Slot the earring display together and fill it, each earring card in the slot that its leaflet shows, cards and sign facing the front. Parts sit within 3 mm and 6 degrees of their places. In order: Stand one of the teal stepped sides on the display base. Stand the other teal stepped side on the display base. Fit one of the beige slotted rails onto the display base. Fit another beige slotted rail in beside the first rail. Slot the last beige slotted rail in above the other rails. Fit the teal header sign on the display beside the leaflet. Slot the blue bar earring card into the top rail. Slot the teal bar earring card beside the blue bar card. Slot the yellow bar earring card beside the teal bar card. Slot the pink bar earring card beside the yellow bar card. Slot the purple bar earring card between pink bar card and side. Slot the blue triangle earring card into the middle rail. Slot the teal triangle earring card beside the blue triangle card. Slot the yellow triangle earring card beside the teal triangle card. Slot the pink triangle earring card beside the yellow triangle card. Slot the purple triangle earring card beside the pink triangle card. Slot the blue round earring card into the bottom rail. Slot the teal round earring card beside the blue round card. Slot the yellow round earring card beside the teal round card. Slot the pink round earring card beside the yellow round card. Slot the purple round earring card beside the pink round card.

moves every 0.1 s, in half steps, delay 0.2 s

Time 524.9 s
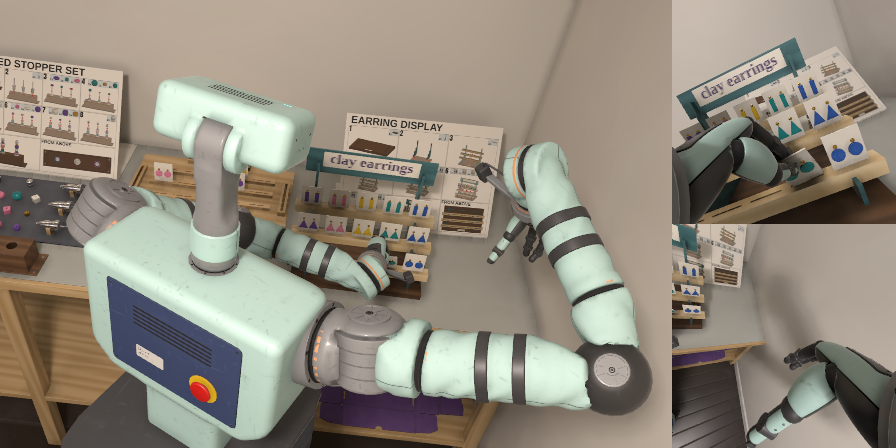C540 R593663434477596487583526550080t513490603i518589604m503590605e599640359 L558742510537583542515540409000t512467604i518458605m504455605e472706484

L496494510482500501500
L496494516469500503500
L494496520463500503500e497480520
L496498518467500504500e500478517
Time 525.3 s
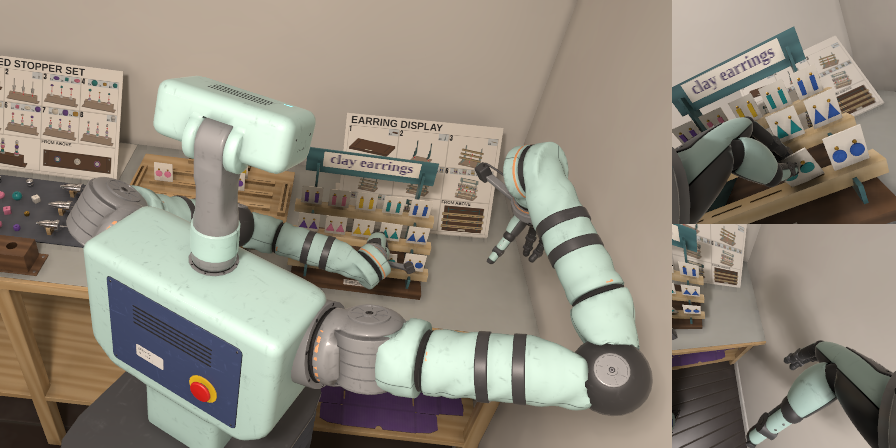C540 R593663434477596487583526550080t513490603i518589604m503590605e599640359 L558742511537588531515528405000t512467604i518458605m504455605e471705487

L499498510480500511500t504490497m500503499
L504498504491498517500
L510500501496490518500
L510504499497484517500e555468465
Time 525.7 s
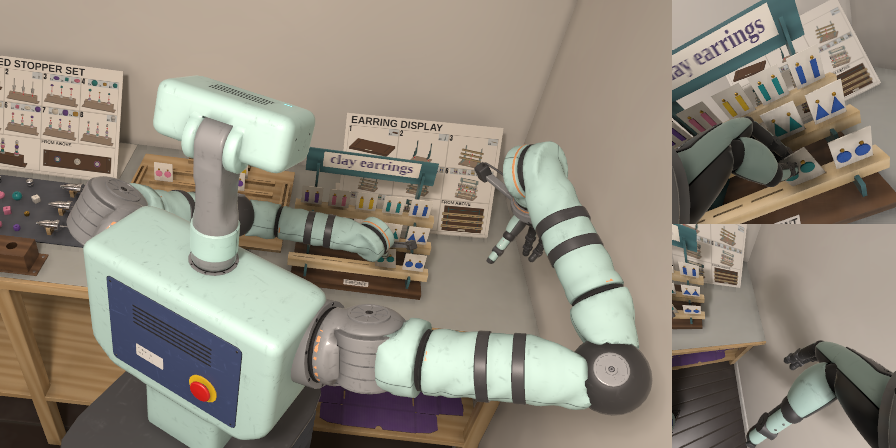C540 R593663434477596487583526550080t513490603i518589604m503590605e599640359 L558742514531594513514509401000t513467604i518458605m504455605e474700487

L504504499499488510500e540470477
L500502500499498504500
hold
hold
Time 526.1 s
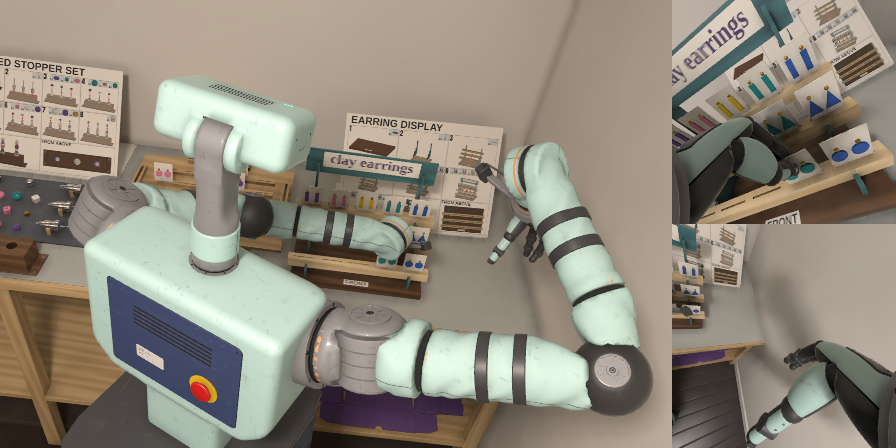C540 R593663434477596487583526550080t513490603i518589604m503590605e599640359 L560744514520597513521509403000t513467604i518458605m504455606e481695483

hold
hold
Lt503493497i499505497m500503498
Lt501497499i500502499m500501499
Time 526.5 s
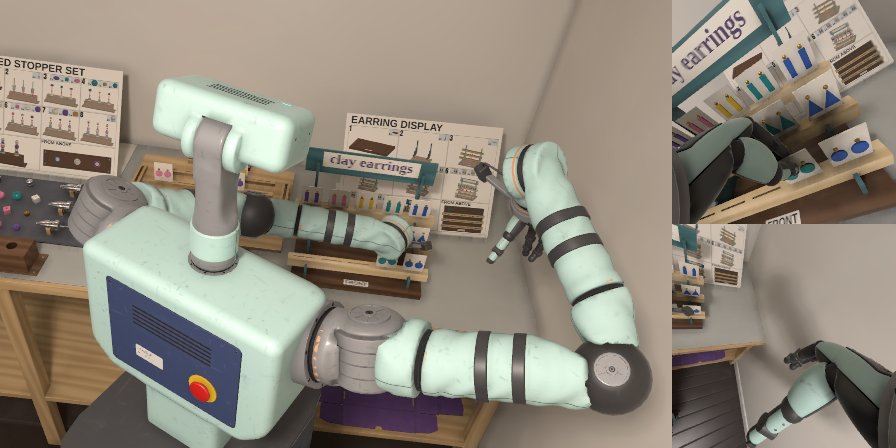C540 R593663434477596487583526550080t513490603i518589604m503590605e599640359 L560744514519597512521508403000t513467604i518458605m504455606e481695483

Lt500501500i500499500m500499500
Lt500501500m500499500
Lt500502500i500498500m500498500
Lt500502500i500498500m500497500
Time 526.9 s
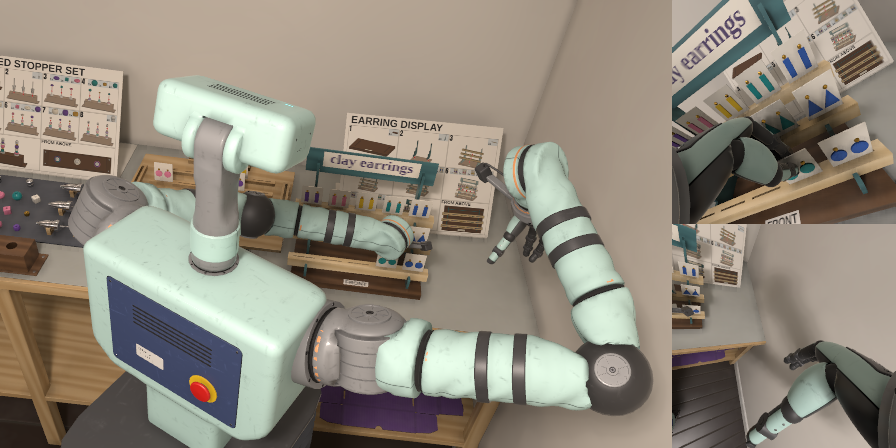C540 R593663434477596487583526550080t513490603i518589604m503590605e599640359 L560744514519597513521508403001t512468604i518457605m504453605e481695483

Lt501506500i500493500m500494500
Li500491500
Lt500503500
Li499496500
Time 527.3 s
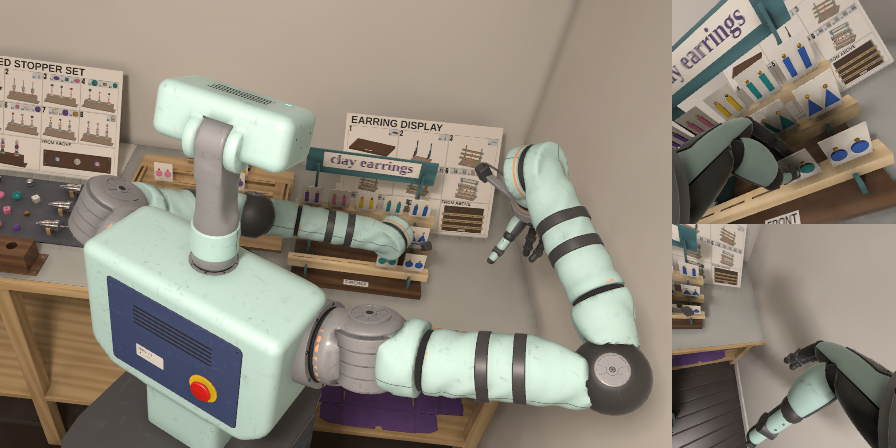C540 R593663434477596487583526550080t513490603i518589604m503590605e599640359 L560744514519597513521508403012t513474604i518450605m504448605e481695483

hold
hold
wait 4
L497484497501508501500
L497472497501518501500
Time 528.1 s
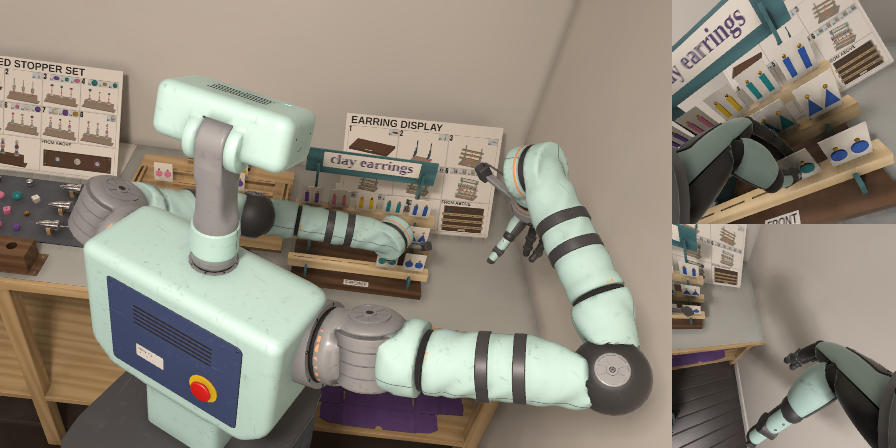C540 R593663434477596487583526550080t513490603i518589604m503590605e599640359 L560744514519597513521508403014t512474604i517447605m504447605e481695483

L499464499500526500500
L496456499499530499500e472484540
L487444496500524500500e472482540
L475434494500514500500
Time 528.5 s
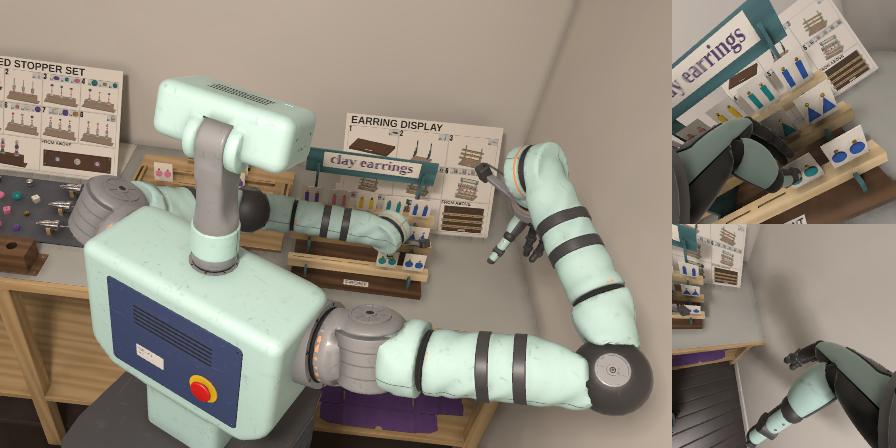C540 R593663434477596487583527550080t513490603i518589604m503590605e599640359 L560738514520597510506509401014t512474604i517447605m504447605e476694489

L453426498
L434424504
L419432515e441496539
L412444522e435496539
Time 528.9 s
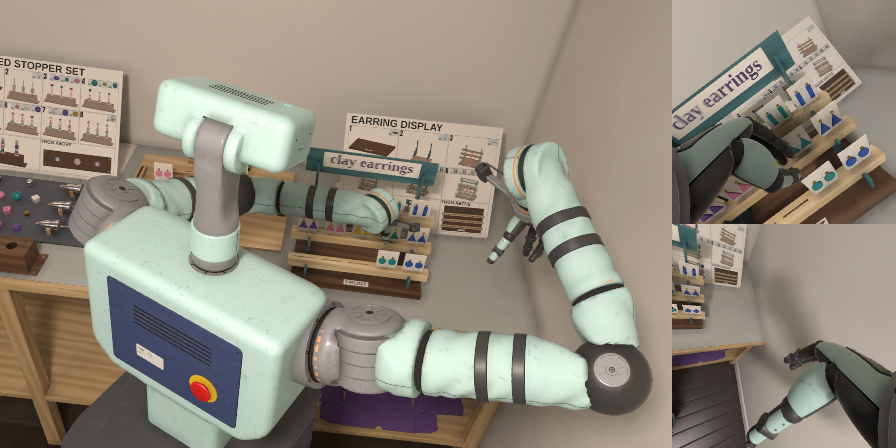C540 R593663434477596487582527550080t513490603i518589604m503590605e599640359 L551722513522597508496509401014t512474604i517447605m504447605e466693498

L407456528e428498535
L405464535
L405470541
L405478544
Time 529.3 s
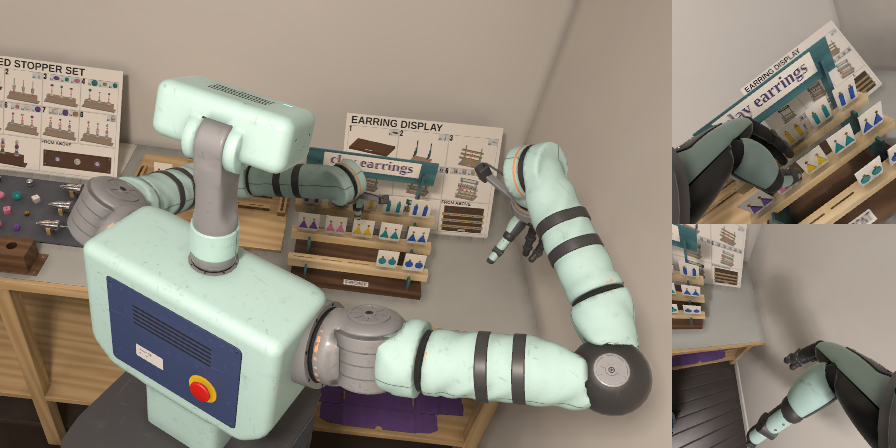C540 R593663434477596487582527550080t513490603i518589604m503590605e599640359 L534713518522597508496509401014t512474604i517447605m504447605e449692506

L407486548
L407492554501500501500
L409498556
L412502559
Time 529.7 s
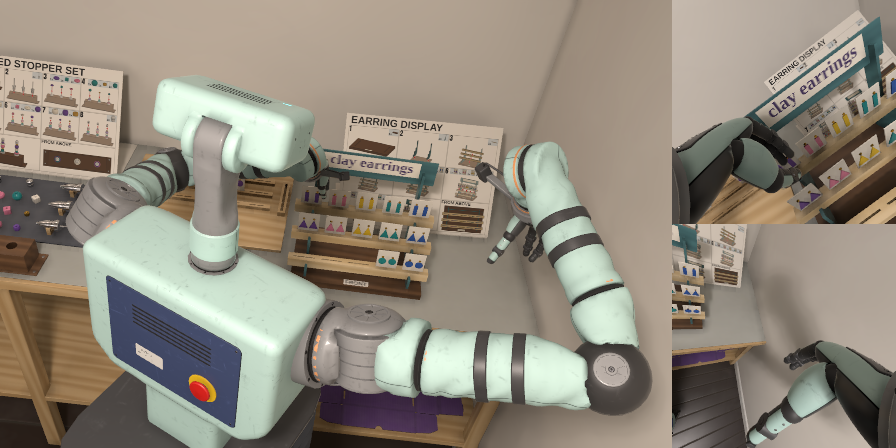C540 R593663434477596487582527550080t513490603i518589604m503590605e599640359 L513709528522597508496510401014t512474604i517447605m504447605e429692509

L415508562
L418512565501498501500
L423518568
L428524569
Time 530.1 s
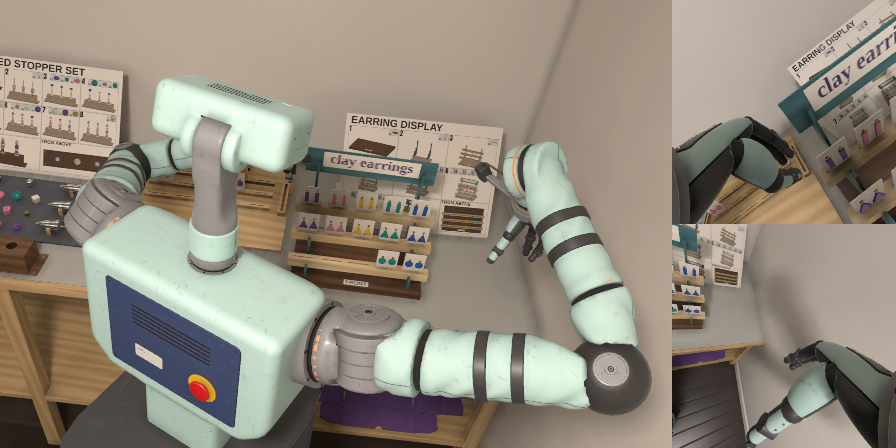C540 R593663434477596487583526550080t513490603i518589604m503590605e599640359 L494711542521597509496510401014t512474604i517447605m504447605e410691507

L433528572
L438532576
L442536578
L448540578
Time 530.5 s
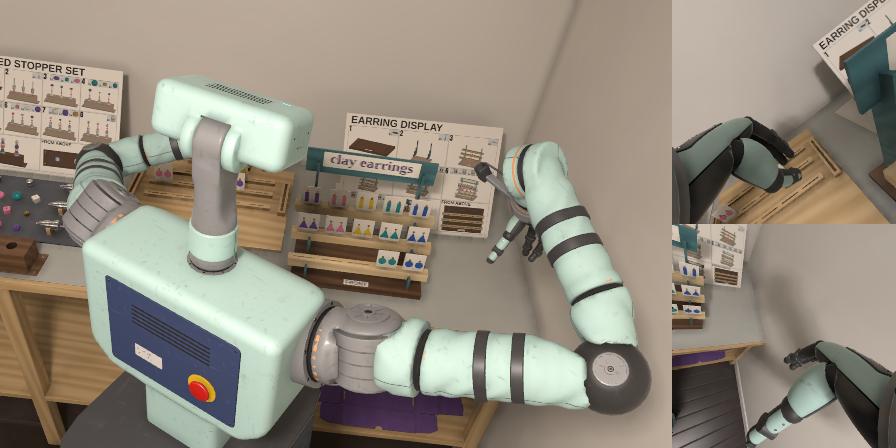C540 R593663434477596487583526550080t513490603i518589604m503590605e599640359 L477718560521597509496510401014t512474604i517447605m504447605e399691504

L456544581504500499500
L462546581
L467550581
L473552581
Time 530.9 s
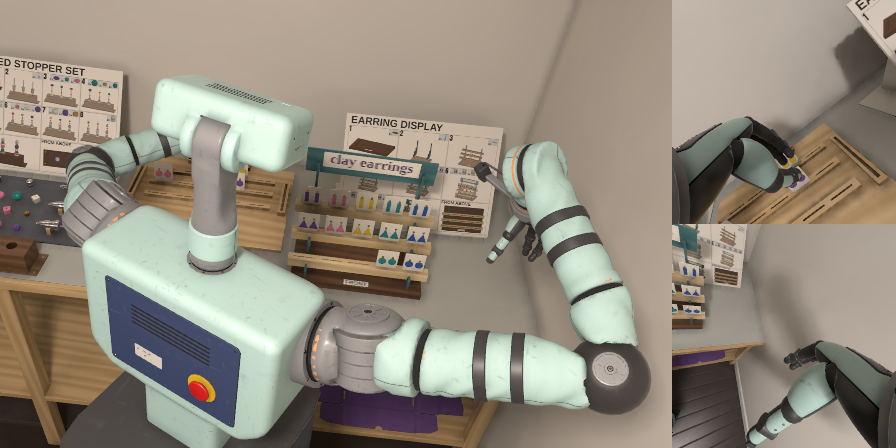C540 R593663434477596487583526550080t513490603i518589604m503590605e599640359 L467728578521597510496511401014t512474604i517447605m504447605e399693503

L481552578
L487552575
L493542561
L497530542
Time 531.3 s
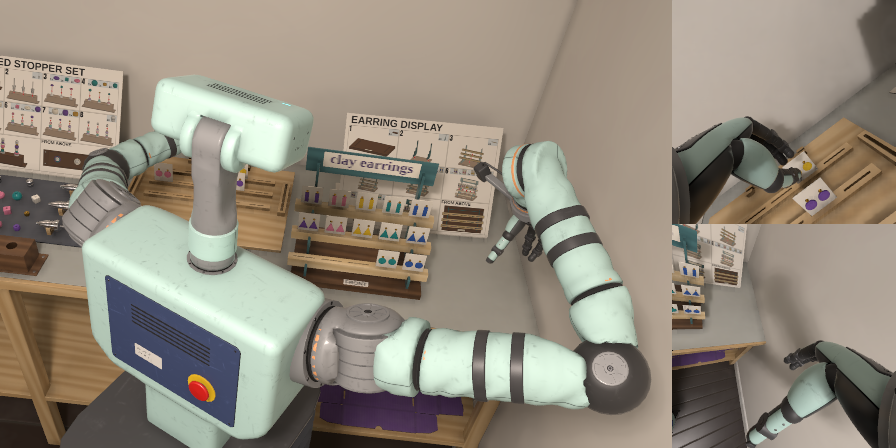C540 R593663434477596487583526550080t513490603i518589604m503590605e599640359 L462738594521597510496511401014t512474604i517447605m504447605e411694507

L500514520
L503502503
hold
hold
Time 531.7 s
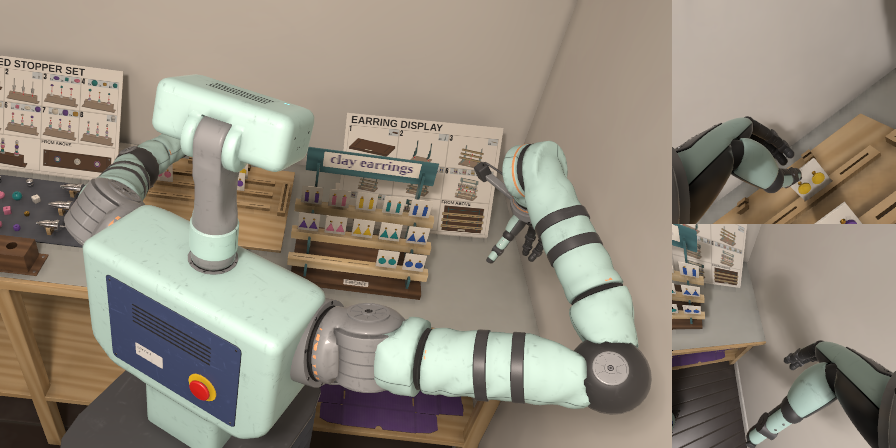C540 R593663434477596487583526550080t513490603i518589604m503590605e599640359 L461745603521597510496511401014t512474604i517447605m504447605e420694508

hold
L501496499
L501504499
L501516501
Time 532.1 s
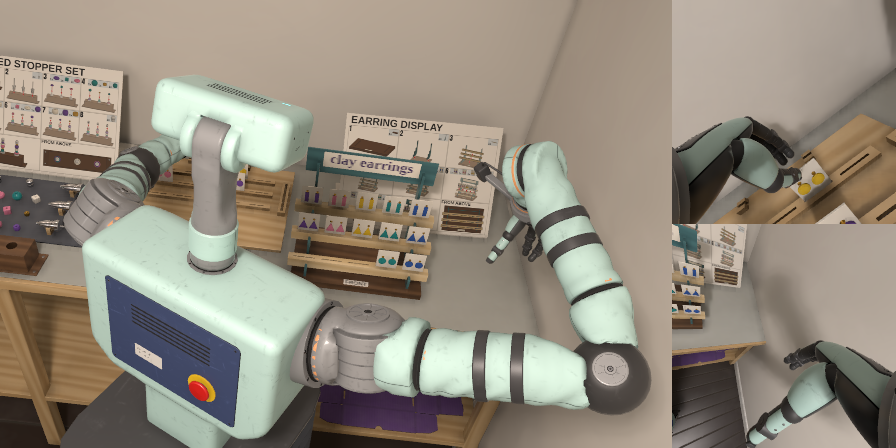C540 R593663434477596487583526550080t513490603i518589604m503590605e599640359 L461745603521597510496512401014t512474604i517447605m504447605e420694508

L500526500
L500528494
L499520493
hold
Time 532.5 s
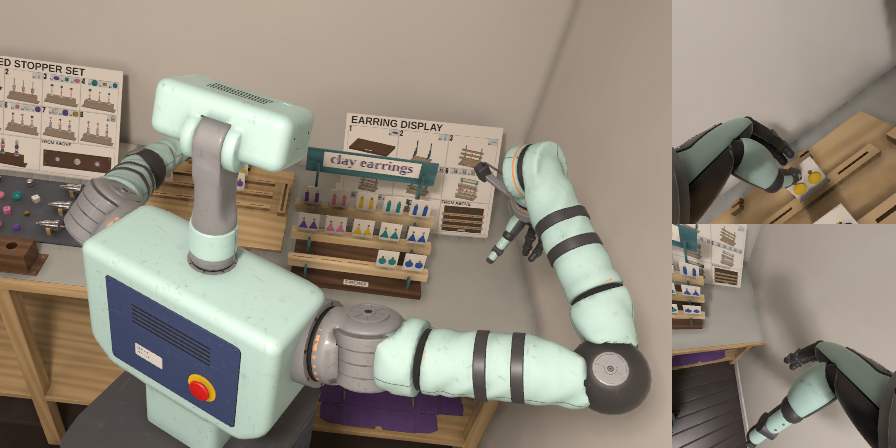C540 R593663434477596487583526550080t513490603i518589604m503590605e599640359 L462749603522597510496511401014t512474604i517447605m504447605e424695508

hold
hold
hold
hold
L501496496
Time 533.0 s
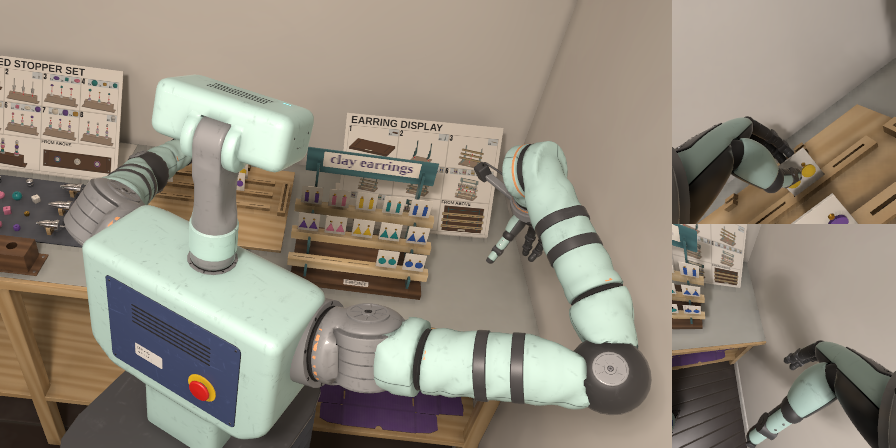C540 R593663434477596487583526550080t513490603i518589604m503590605e599640359 L462751603521597510496511401014t512474604i517447605m504447605e424695508

hold
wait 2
Lt500495500i500505500m500505500
hold
Li500505500m500505500
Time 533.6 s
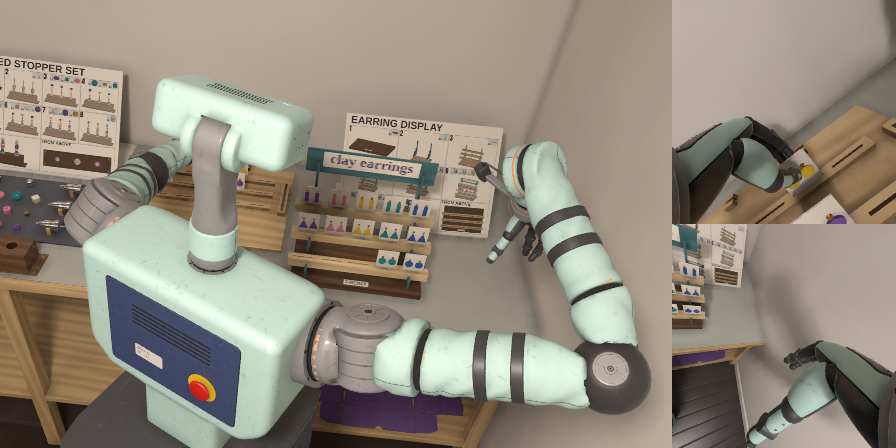C540 R593663434477596487583526550080t513490603i518589604m503590605e599640359 L462751603521597510496511401012t512473604i517448605m504448606e424695508

Lt500496500i500505500m500506500
Lt500496500i500505500m500505500
Lt500496500i500505499m500505499
L499492496t500499500i500503500m500501500
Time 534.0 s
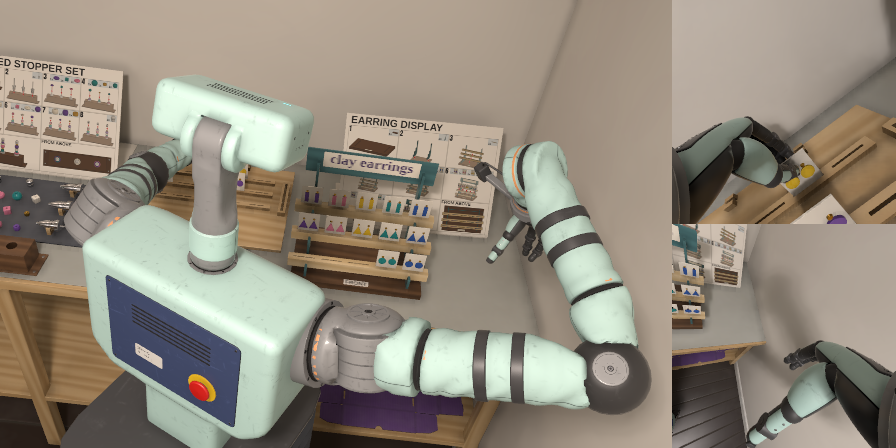C540 R593663434477596487583526550080t513490603i518589604m503590605e599640359 L462751603521597510496511401000t512468604i517454606m504455606e424695508

L499482496t501496498i500503499m500502499
L499468499t501491496i500505497m500503498
L499458499t501489496i499506497
L499456496m500503498
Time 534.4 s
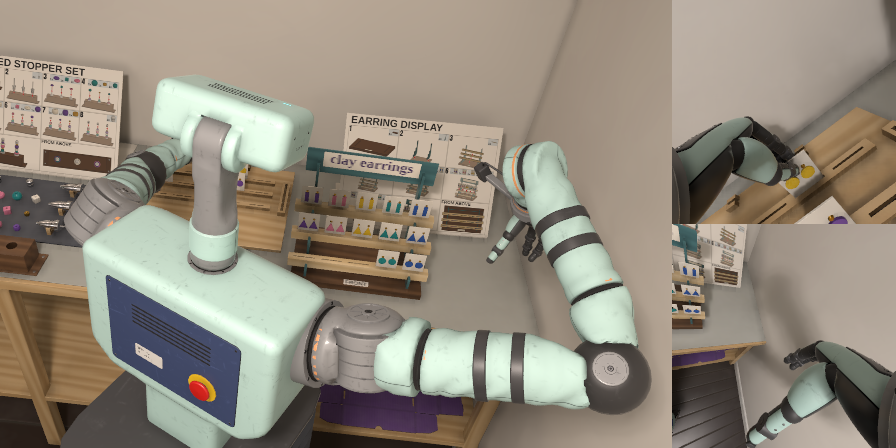C540 R593663434477596487583526550080t513490603i518589604m503590605e599640359 L462748603521597511496512401000t513467604i518456605m504456605e422695508

L499460496
L499472499i500507497m500504498
L499486499
hold
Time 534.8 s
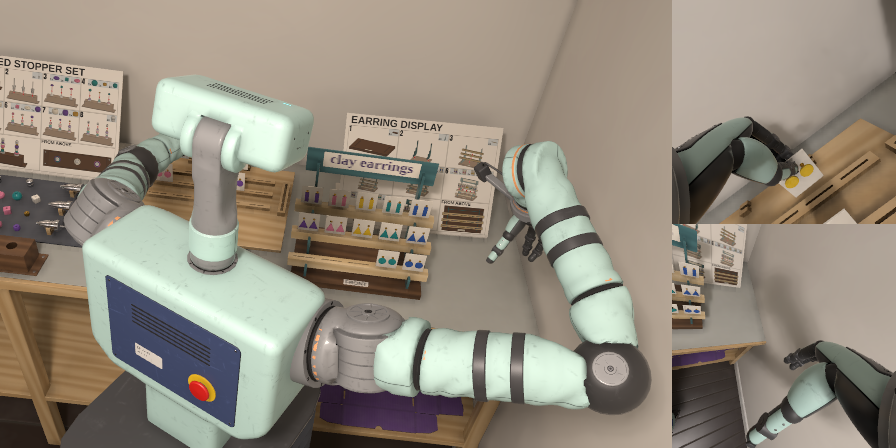C540 R593663434477596487583526550080t513490603i518589604m503590605e599640359 L462741603521597511496512401000t513466604i517456605m504456605e419693509

hold
L499476479
L500454458e442494493
L503438438503500497500e426490489
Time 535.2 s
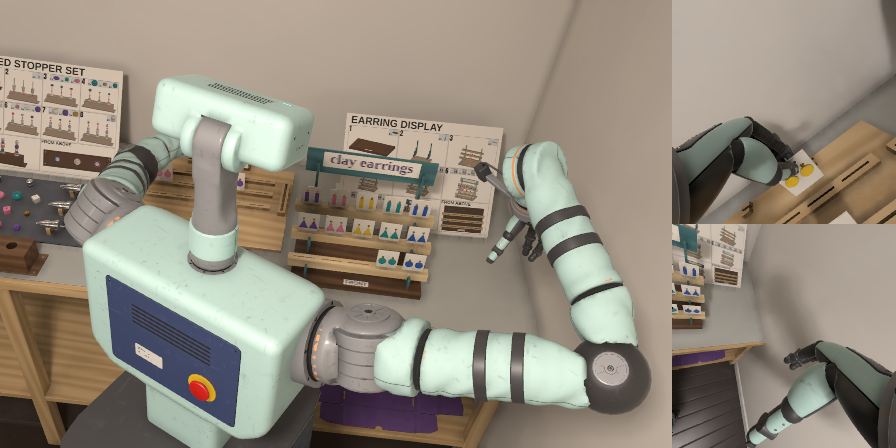C540 R593663434477596486582527550080t513490603i518589604m503590605e599640359 L462737600521597511497512401000t513466604i518456605m503456605e416693508

L507428422507500496500
L511424415508502497500
L517426415508502497500
L523432412508502494500
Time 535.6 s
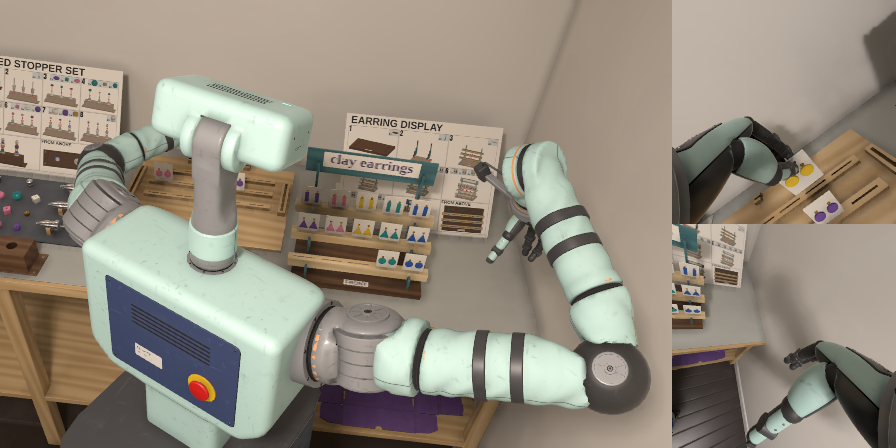C540 R593663434477596487583526550080t513490603i518589604m503590605e599640359 L464722584523596517497518402000t513466604i518457605m503456605e399691504

L528436410508502494500
L534442410510502496500
L538448408510502496500
L547456405508502494500
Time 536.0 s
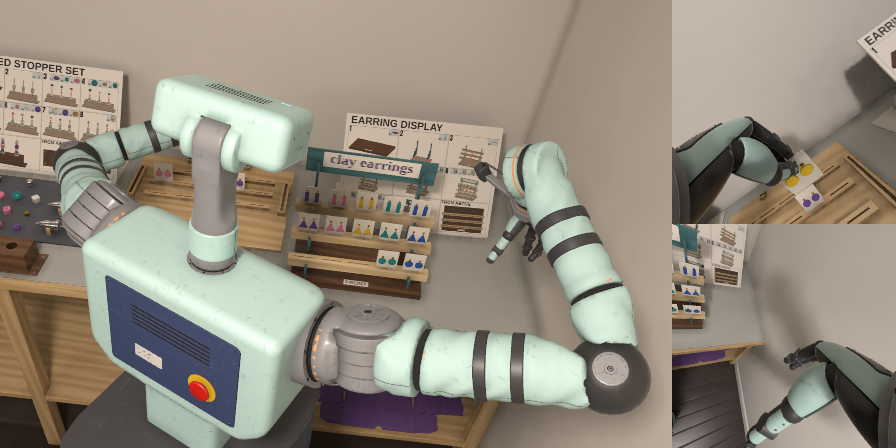C540 R593663434477596486583527550080t513490603i518589604m503590605e599640359 L471709565527593525497527404000t513466604i518457605m503456605e392688501

L553464405508502494500
L558474408510502496500e541518513
L564484408508502497500e558526516
L569494411510502496500e575540513
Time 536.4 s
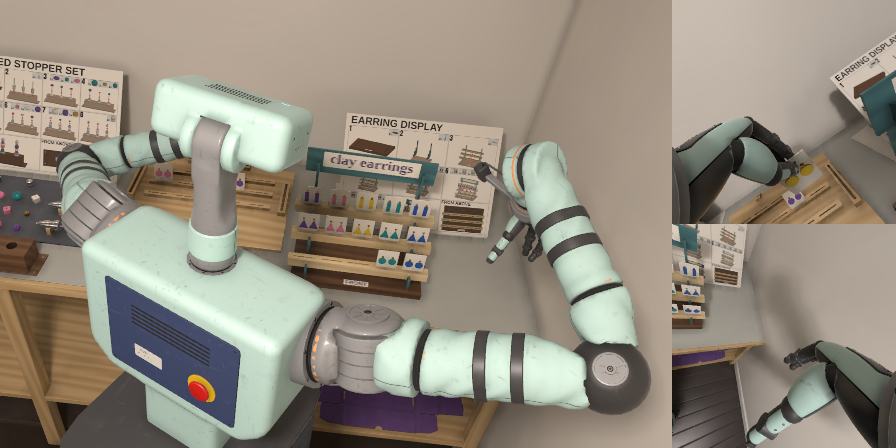C540 R593663434477596487583526550080t513490603i518589604m503590605e599640359 L482703547530590531497533406000t513466604i518457605m503456605e396691503

L574504415510502496500e586550504
L578514420510502496500e593554497
L578522425510502496500e595554487
L578532431510502496500e589550479
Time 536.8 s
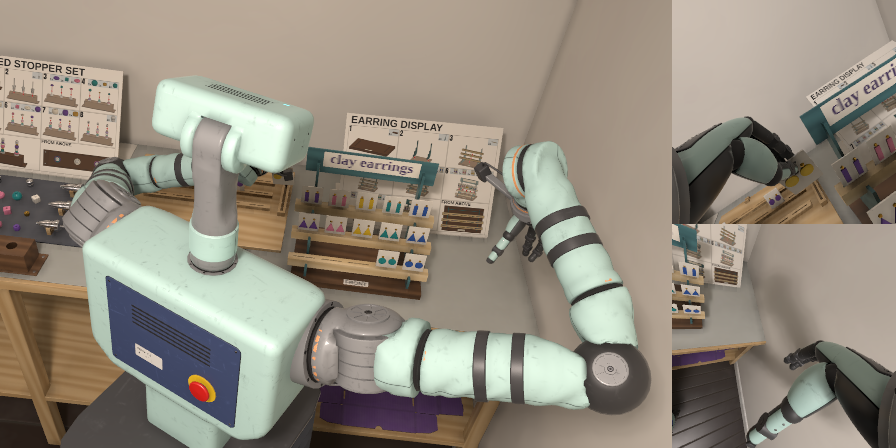C540 R593663434477596486583526550080t513490603i518589604m503590605e599640359 L501704527533586538497542409000t513466604i518457605m503456605e414702504

L578538437510502496500e583540476
L578546439511502494500e576530475
L576552446511502494500e571522475
L576558455510502496500e567514476
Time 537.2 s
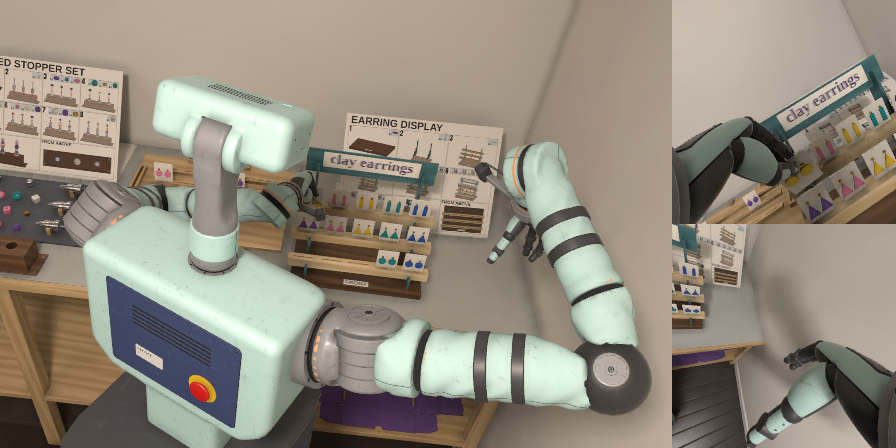C540 R593663434477596487583526550080t513490603i518589604m503590605e599640359 L517713515535582544497548413000t513466604i518457605m503456605e433711499

L575566462510502496500e564510476
L569570470507502496500e558506476
L564572479506502497500e554502477
L547560490e541498485
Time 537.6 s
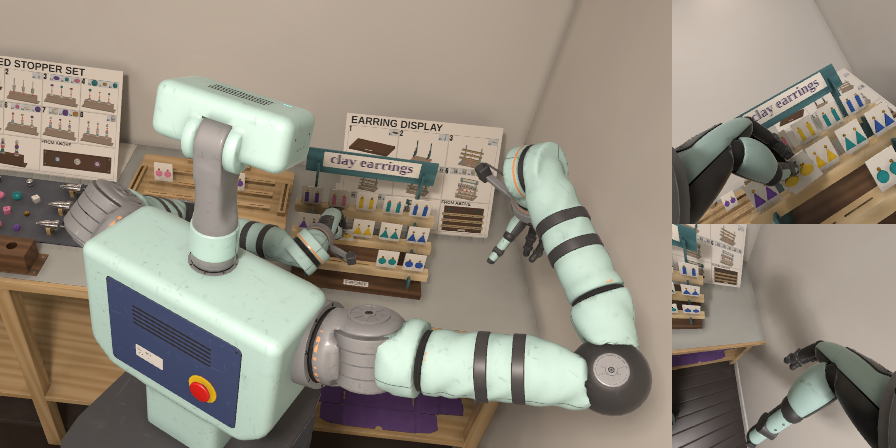C540 R593663434477596487583526550080t513490603i518589604m503590605e599640359 L534727507538578550498555417000t513466604i518457605m503456605e448714493

L527544499e524496490
L511522503
L500506503
hold
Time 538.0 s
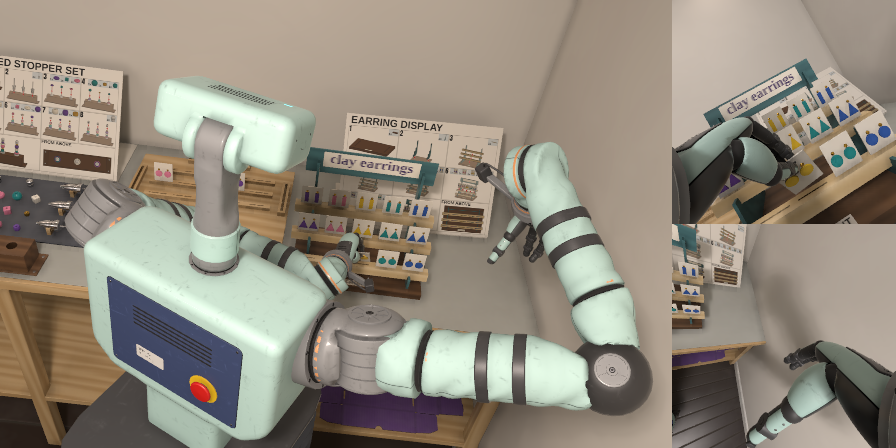C540 R593663434477596487583526550080t513490603i518589604m503590605e599640359 L542737506538577552498557418000t513466604i518457605m503456605e454714490

hold
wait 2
L496498501
hold
hold
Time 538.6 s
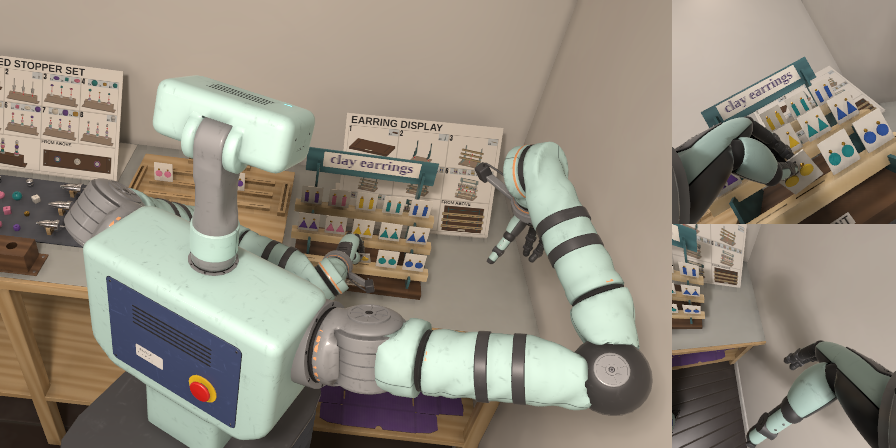C540 R593663434477596487583527550080t513490603i518589604m503590605e599640359 L542738506538577551498556417000t513466604i518457605m503456605e454714490

hold
L497500503499498499500
L499504504497494497500
L499504504497494497500
L499502501499496499500
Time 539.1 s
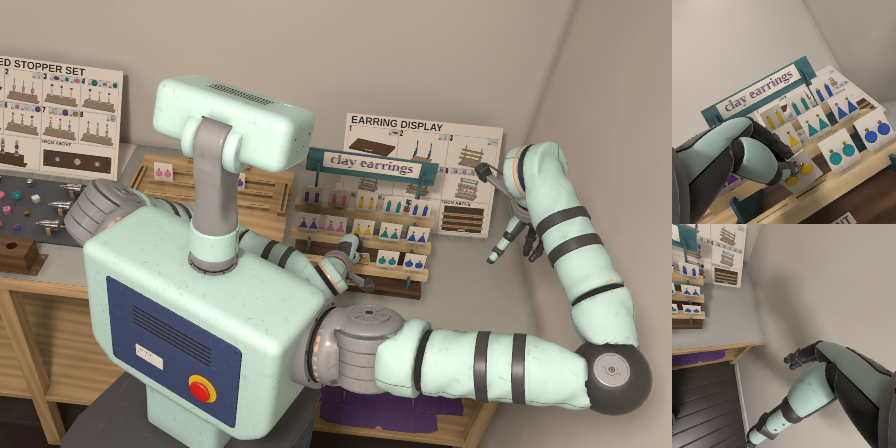C540 R593663434477596487583526550080t513490603i518589604m503590605e599640359 L542738507538577551499555417000t513466604i518457605m503456605e454715489

L499500501
L497502503
L497502503
L497500506497500500500
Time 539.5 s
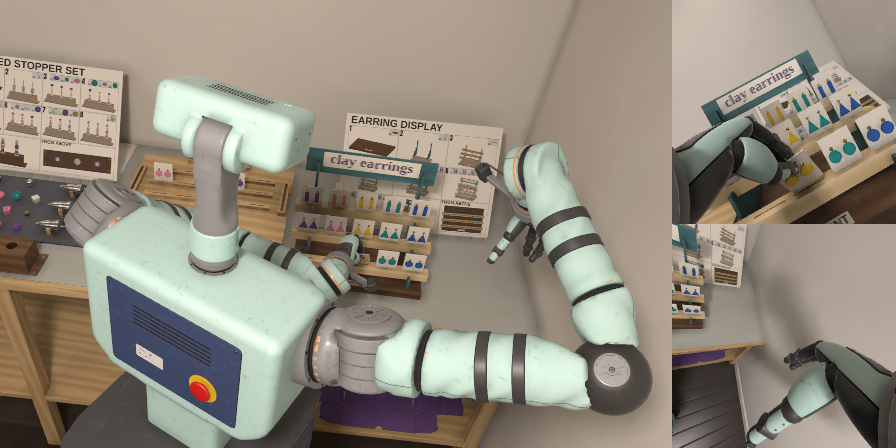C540 R593663434477596487583526550080t513490603i518589604m503590605e599640359 L542740508537577551502555416000t513466604i518457605m503456605e455715489

L497496511483500500500
L497492517470500501500t500490496i499505498
L497490523465500501500e493482521
L497492523463500503500e494480523
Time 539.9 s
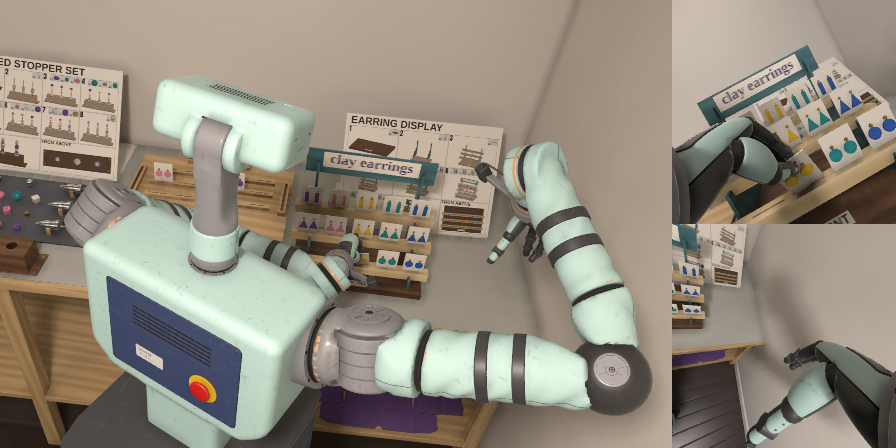C540 R593663434477596487583526550080t513490603i518589604m503590605e599640359 L542740510537582544502547412000t513466604i518457605m503456605e454714490

L496494521463500503500e494484517
L496496518467500504500e497486514
L500498511480500511500e513486504
L504500504491498517500e528488494
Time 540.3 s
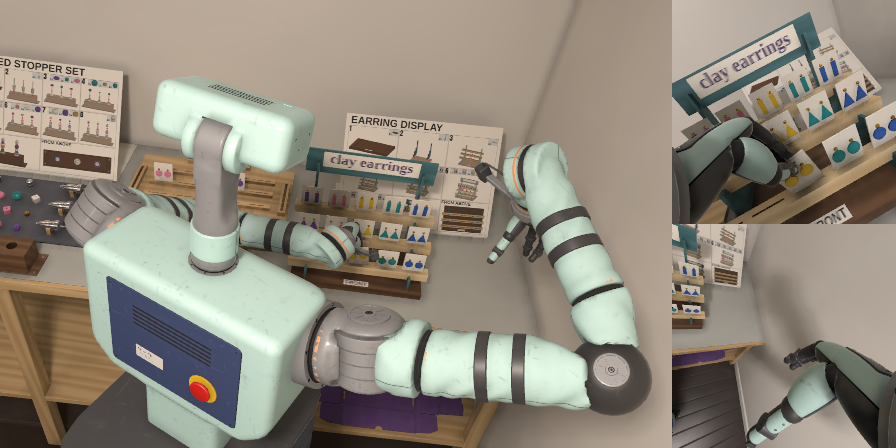C540 R593663434477596487583527550080t513490603i518589604m503590605e599640359 L542740514535591520501521402000t512466604i517456605m503456605e452710494

L510502501496490518500
L513504501497482517500
L508504500496482510500
L501504499496488504500
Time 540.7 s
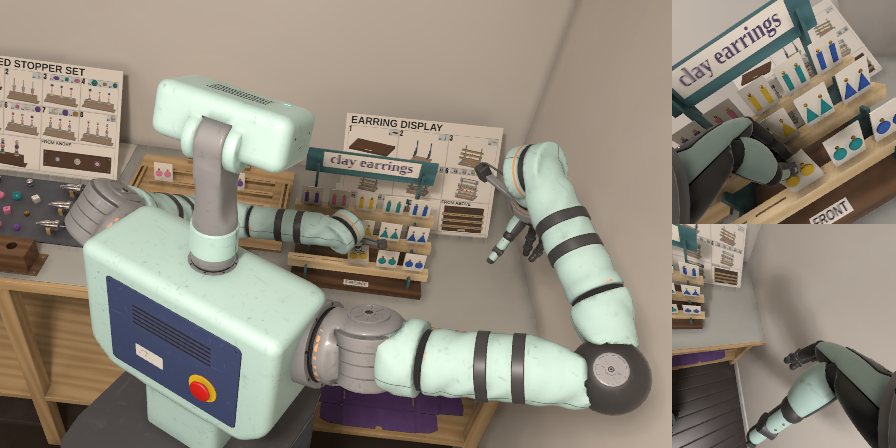C540 R593663434477596487583526550080t513490603i518589604m503590605e599640359 L544741515521597514506513401000t512466604i517456605m503456605e461709491

L497500500497494500500
L496498501
hold
hold
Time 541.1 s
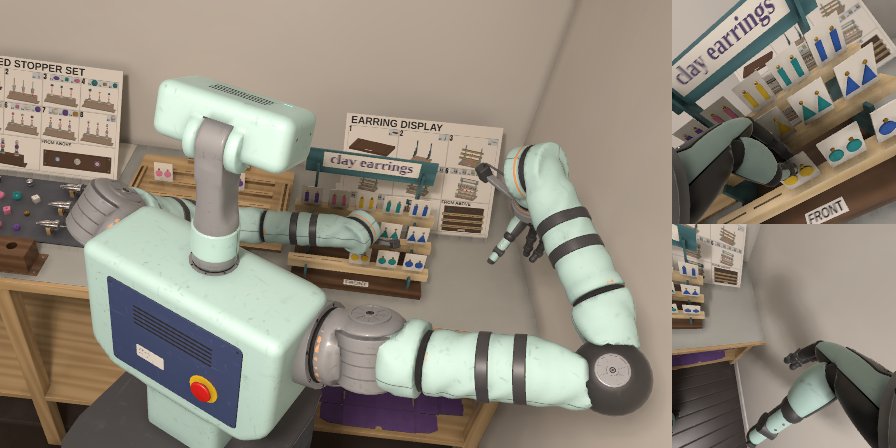C540 R593663434477596487583526550080t513490603i518589604m503590605e599640359 L544742515519597513512511401000t512466604i517457605m503455605e463709489

Lt501493498i500504499m500504499
Lt500498499i500501499m500501499
Lt500501500i500499500m500499500
Lt500501500i500498500
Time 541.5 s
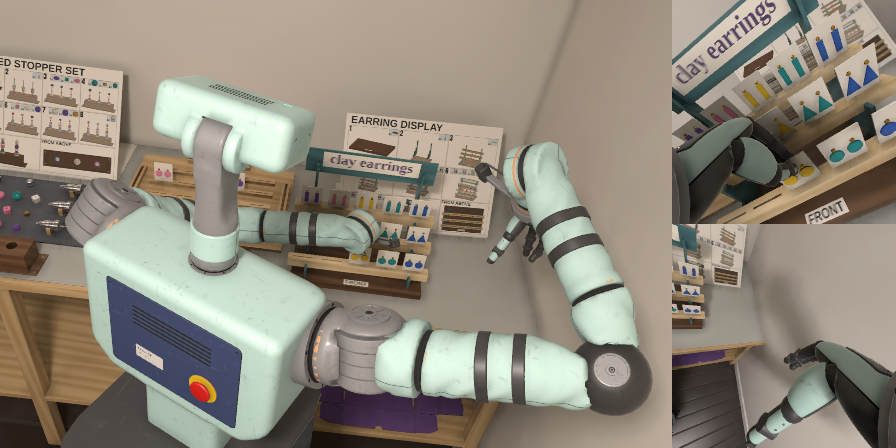C540 R593663434477596487583526550080t513490603i518589604m503590605e599640359 L544742515519597513512511401000t512466604i517457605m503455606e464709489

Lt500502500i500498500m500498500
Lt500502500i500497500m500497500
Lt500505500i500494500m500493500
Lt501505500i500494500
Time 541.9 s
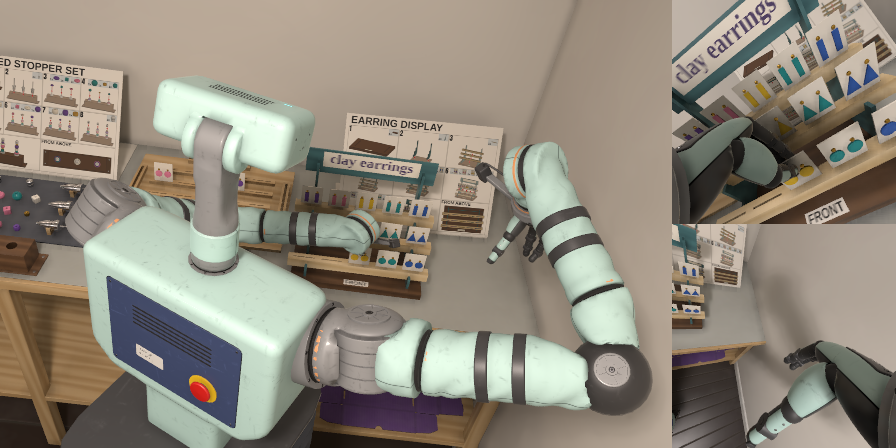C540 R593663434477596487583527550080t513490603i518589604m503590605e599640359 L544742515519597513512511401001t511468604i517455605m503453606e463709489

hold
Lm500499500
hold
Li501499501
